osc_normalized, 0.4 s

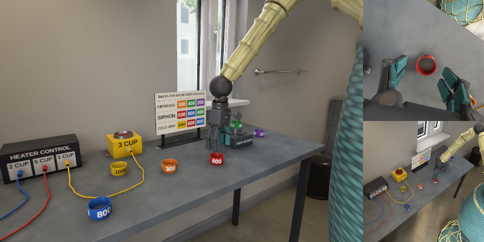R 619 -204 80, 0 0 -100, -8 100 0, 82. Base. Camera 125 423 376, 73 -64 -24, -66 -75 0

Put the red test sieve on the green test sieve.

[-0.017, 0.055, -0.096, 0.003, -0.006, 0.000, -0.47, 0.000, 0.000, 0.000]
